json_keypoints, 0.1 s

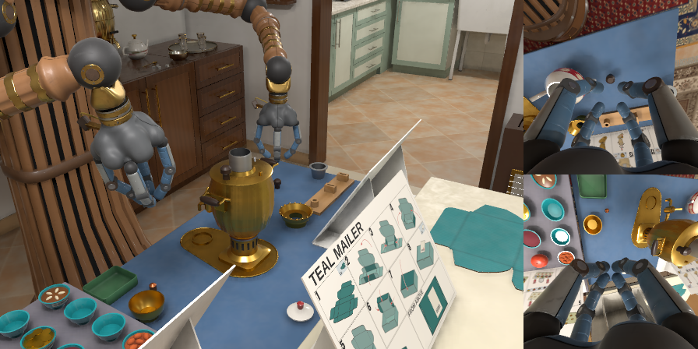R 642 -315 1040, 0 26 -97, 72 67 18, 13, tips 0 -16 179, 17 0 179, 0 17 179, -16 0 179. L 507 377 829, -2 -1 -100, -51 86 0, 42, tips 0 31 179, 31 0 179, 0 -30 179, -30 0 179. Base. Camera 1306 -900 1504, -50 74 -45, 83 55 -2
{"right": {"points": [642.0, -346.3, 1156.1, 630.0, -326.1, 1037.3, 653.7, -303.8, 1043.3], "thumb": [0.0, -16.2, 179.3], "index": [16.6, -0.4, 179.0], "middle": [0.2, 16.6, 179.1], "ring": [-16.3, 0.0, 179.3]}, "left": {"points": [508.7, 378.0, 949.2, 490.8, 403.7, 829.3, 522.3, 350.6, 829.1], "thumb": [0.0, 30.9, 179.0], "index": [30.7, -0.5, 178.8], "middle": [0.1, -30.5, 178.7], "ring": [-30.4, 0.1, 178.6]}, "base": [0.0, 0.0, 0.000]}

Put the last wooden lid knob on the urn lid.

{"right": {"points": [642.1, -346.4, 1156.2, 630.1, -326.2, 1037.4, 653.7, -303.9, 1043.4], "thumb": [0.0, -16.4, 179.5], "index": [16.5, -0.4, 179.0], "middle": [0.3, 16.5, 179.1], "ring": [-16.0, 0.0, 179.3]}, "left": {"points": [505.5, 383.6, 904.3, 489.2, 409.8, 784.3, 520.2, 356.2, 784.4], "thumb": [0.0, 30.9, 179.1], "index": [30.1, -0.5, 178.7], "middle": [0.1, -30.2, 178.8], "ring": [-30.5, 0.1, 178.5]}, "base": [-0.1, 0.0, 0.000]}
